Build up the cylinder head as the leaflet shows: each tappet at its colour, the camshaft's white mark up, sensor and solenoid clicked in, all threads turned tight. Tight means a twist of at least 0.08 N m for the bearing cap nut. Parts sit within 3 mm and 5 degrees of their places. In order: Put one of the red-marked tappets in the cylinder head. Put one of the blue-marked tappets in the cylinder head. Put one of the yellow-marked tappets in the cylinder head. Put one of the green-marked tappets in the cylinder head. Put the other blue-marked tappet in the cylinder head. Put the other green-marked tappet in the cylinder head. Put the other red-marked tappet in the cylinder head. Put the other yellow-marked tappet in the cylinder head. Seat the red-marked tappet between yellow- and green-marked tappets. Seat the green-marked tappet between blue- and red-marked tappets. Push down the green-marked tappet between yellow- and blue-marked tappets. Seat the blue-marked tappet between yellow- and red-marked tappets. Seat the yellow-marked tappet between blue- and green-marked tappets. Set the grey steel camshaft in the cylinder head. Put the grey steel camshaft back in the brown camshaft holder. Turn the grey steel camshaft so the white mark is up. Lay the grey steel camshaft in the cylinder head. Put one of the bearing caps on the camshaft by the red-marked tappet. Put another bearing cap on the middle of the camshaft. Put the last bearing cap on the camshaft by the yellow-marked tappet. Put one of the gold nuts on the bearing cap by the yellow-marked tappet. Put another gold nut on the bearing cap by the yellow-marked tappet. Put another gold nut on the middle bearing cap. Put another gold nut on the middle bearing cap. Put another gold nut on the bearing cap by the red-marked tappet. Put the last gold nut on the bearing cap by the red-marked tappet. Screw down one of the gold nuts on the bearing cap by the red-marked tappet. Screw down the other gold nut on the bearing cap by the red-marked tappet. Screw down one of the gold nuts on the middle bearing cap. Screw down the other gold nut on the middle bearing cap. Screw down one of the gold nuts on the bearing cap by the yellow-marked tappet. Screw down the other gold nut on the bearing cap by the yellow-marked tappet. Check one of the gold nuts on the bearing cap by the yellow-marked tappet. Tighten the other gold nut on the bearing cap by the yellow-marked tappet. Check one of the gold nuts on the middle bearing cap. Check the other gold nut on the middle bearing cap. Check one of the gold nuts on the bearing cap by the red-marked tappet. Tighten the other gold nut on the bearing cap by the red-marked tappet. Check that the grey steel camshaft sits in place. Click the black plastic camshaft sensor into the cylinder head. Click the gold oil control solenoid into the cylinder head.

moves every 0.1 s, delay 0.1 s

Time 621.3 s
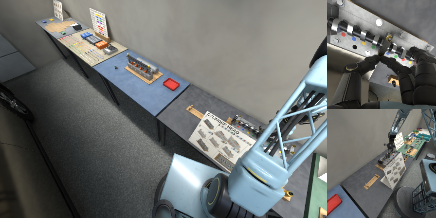C555 R672688329500600500597500474000t500484675i530588679m500506676r470604673e600529309

R500500500500448500500t500514493i500512494m500481489r500508494
R500500500500449500500t500524487i500504498m500467478r500506495
R500500500500449500500t500523487i500493503m500468478r500501500
R499500500500448500500t500516491i500492505m500477485r500495503
R500500500500448500500t500510495i500491504m500485491r500493504
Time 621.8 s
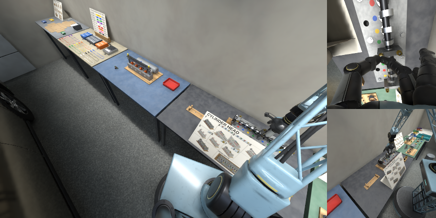C555 R672688329500600500575500567000t500487673i530605672m500504675r470609670e609526298

R500500500500448500500t500504498i500491504m500493497r500492505e513499484
R500501500500449500500t500498500i500491504m500502501r500491505
R499501500499449500500t500496501i500495502m500505502r500499500
R499500499499448500500i500506497r500509495
R499500500500448500500t500502499i500513493m500496498r500510493
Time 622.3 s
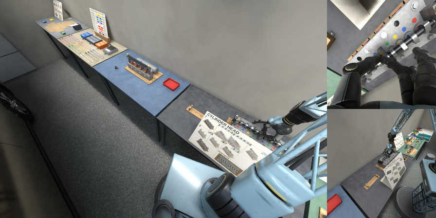C555 R672688329500600500485500599000t500485674i530591678m500507676r470598676e616525288

R500500500500448501500t500515493i500514493m500478487
R500501499500448501500t500526487i500506497m500464476r500500499
R500501499500449500500t500522488i500493504m500470480r500492505
R499500499500449500500t500515493m500478487r500492505
R499500500500448500500t500509496i500491504m500486493r500491504
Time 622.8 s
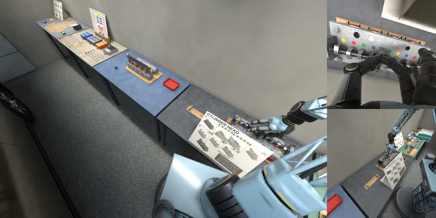C555 R671688329500600500409500542000t500487672i530603672m500504674r470605671e624526277

R501500499500448500500t500503498i500491504m500494497r500491504
R501501499500449500500t500497501i500491504m500503502r500491504
R500501499500450500500t500495501i500497501m500505503r500495502
R500500500500453500500i500508496r500505497
R500500500500469501500t500502500i500515493m500496499r500513494
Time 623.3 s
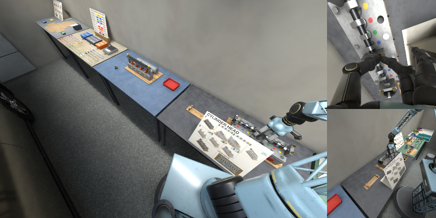C555 R671688329500600500415500448000t500484673i530589679m500507676r470591678e633529266

R500502500t500515494i500515493m500478488r500514493e508505491
R499504500t500526488i500507497m500464476r500507497e506504494
R500505500t500524488i500495502r500495502e506505496
R500507500t500517492i500491504m500475485r500491504e506505499
R500509500t500510495i500491504m500483491r500491504e505504501
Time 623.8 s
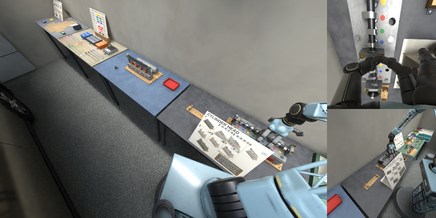C555 R671689329500600500432500427000t500488673i530603672m500504674r470603672e638532262

R500509500500500500500t500504497i500491504m500492496r500491504
Rt500498500i500491504m500501501r500491504
Rt500495501m500506504r500494503
Ri500506497r500506498
Ri500513494r500514494
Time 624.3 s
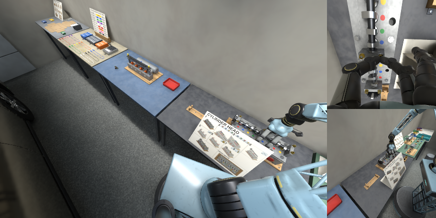C555 R672690329500600500432500426000t500484673i530589679m500504673r470589678e639532261

Ri500516492r500515493
Rt500510496i500513493m500492497r500512493
Rt500520490i500506497m500478487r500505497
R501507501500508500500t500526487i500498501m500470481r500498501
R501506501500528500500t500525488i500493504m500470482r500493504
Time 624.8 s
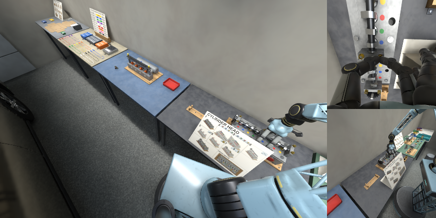C555 R671690329500600500432500426000t500485672i530607670m500502671r470606670e639532261

R500505501500544500500t500526488i500492504m500469482r500493504
R500505501500551500500i500493504m500468482r500494503
R500505501500553500500t500526488i500495503m500467482r500495502
R500506501500553500500t500527487i500496502m500466481
R500506501500553500500t500527487r500497501
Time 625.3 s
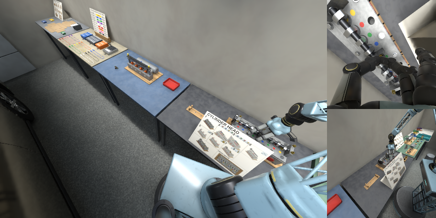C555 R671690329500600500400500493000t500486673i530597675m500502672r470598675e632529270

R501506501500554500500m500466480
R501507501500555501500t500528486
R501507500500555501500m500465479
R501507500500555500500
R501507500500556500500
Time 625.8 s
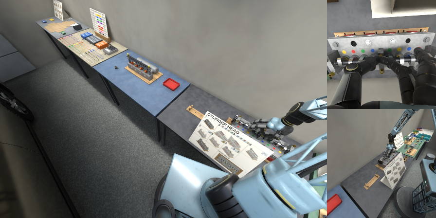C555 R672690329500600500441500580000t500486674i530595676m500502673r470595676e624527281

R501507500500556500500t500529486m500464479
R501507500500556500500
R501507499500556500500
R501508499500555500500
R501508499500555500500
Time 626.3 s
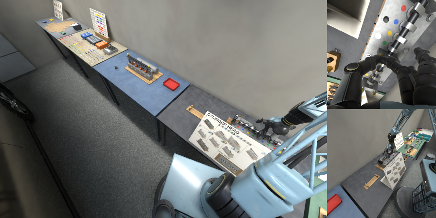C555 R672690330500600500539500592000t500486675i530595676m500502673r470595676e615526292

R500508499500555500500
R500508499500555500500
R500508499500554500500t500530484e485509527
R500508499500553500500m500464477
R499508499500553500500
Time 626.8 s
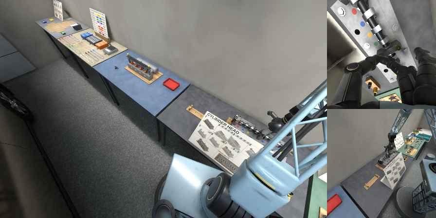C555 R672690329500600501599500515000t500486675i530595676m500502674r470595676e607528304

R499508499500552501500
R499508499499551501500
R498508499499551500500
R498508500500551500500
R498508500500551500500
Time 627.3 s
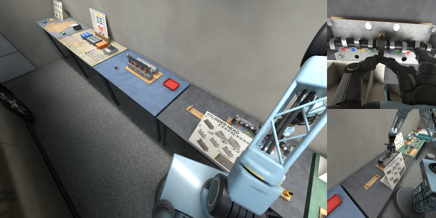C555 R672690329500600500568500427000t500486675i530595676m500502674r470595676e598532315

R498508500499550500500
R498508501499549501500
R498508501500548501500
R499508501500547500500t500528485m500466479e485519525
R499508501499546500500t500525488i500501499m500471484r500501500
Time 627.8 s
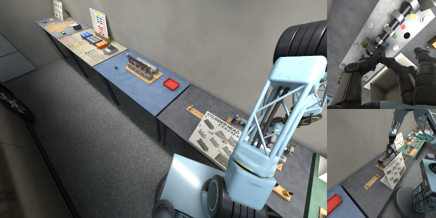C555 R672690329500600501483501402000t500486675i530595676m500502673r470595676e590538326

R499508501499546500500t500522490i500503498m500475487r500503499
R499508500500546501500t500518492i500506497m500480491r500505498
R500508500500533501500t500515494i500507497m500485494r500507496
R500508500499515500500t500512496i500508496m500490498r500508495
Rt500508498i500509495m500496501r500509495
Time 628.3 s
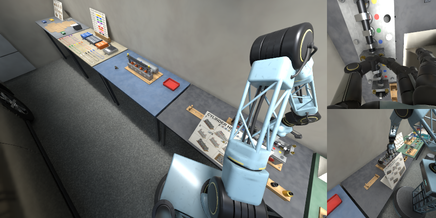C555 R672690329500600501418500443000t500485676i530600673m500501673r470600674e583546335

Rt500507498i500510494m500498502r500510494
Ri500509494m500498501r500509495
R500500500i500507495r500507495
R500488499i500505497r500505497
R504485496500487500500t500508497i500503498r500503498
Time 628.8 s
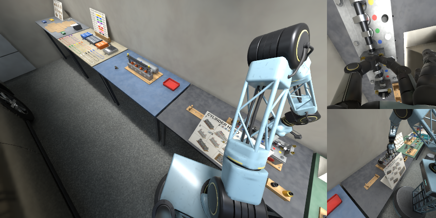C555 R671689329500600500416500445000t500484677i530613666m500502675r470614666e582546335

R509489492500470500500t500508497m500494498r500501499
R512497490500461500500t500509496i500499501m500493497
R509500494500472500500t500510496i500498501m500491496r500498501
Rm500490496
Rt500511496i500498501m500489496r500498502
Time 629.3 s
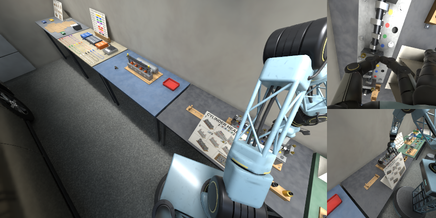C555 R675685325500600500449500414000t500485676i530615665m500503676r470615664e587540328

Rt500508497i500492505m500493498r500492505
Rt500504498m500499500r500492505
R500500500500498500500m500500499
R501500499500492500500t500503498i500499501m500500499r500499501
R503500497500487500500i500502499m500499500r500501499
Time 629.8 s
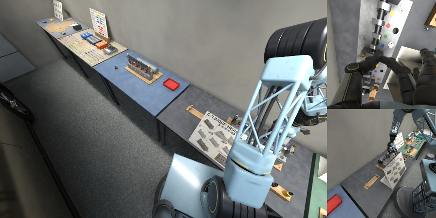C555 R675685325500600500451500413000t500485676i530607670m500504677r470607669e588539328

R504500496500484500500r500502499
R503500497500483500500i500502499r500502499
R503500497500484500500r500502499
R504500497500484500500i500501499
R504500497500484500500
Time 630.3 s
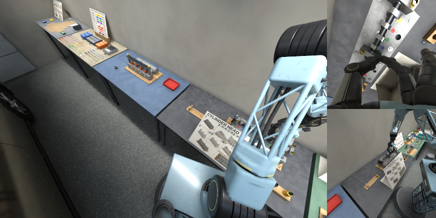C555 R677685324500600500477500403000t500485676i530610668m500505677r470610668e592537324

R503500497500484500500
R503500497500484500500
R503500497500484500500
R503500497500483500500
R504500496500480500500
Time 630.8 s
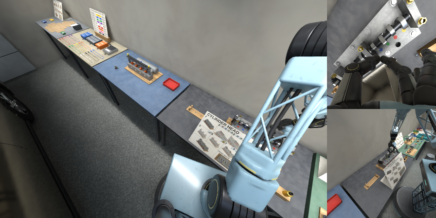C555 R679685322500600500508500400000t500485676i530610668m500505677r470610668e596535319

R506500494500470500500
R507500493500459500500m500498499
R508500493500454500500
R507500493500453500500
R507500493500452500500
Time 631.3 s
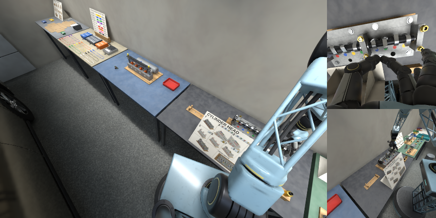C555 R682685320500600500566500425000t500485676i530610668m500505677r470610668e603531310

R508500493500452500500
R508500493500451500500
R507500493500451500500
R507499493500451500500
R507499493500451500500
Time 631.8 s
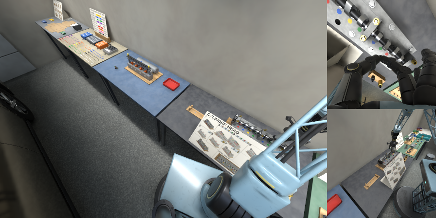C555 R686686316500600499600500507000t500485676i530610668m500505677r470610668e613528297

R508500493500451500500
R508501493500451500500
R507500493500451500500e515500479
R507500493500451501500e514500479
R507500493500451500500
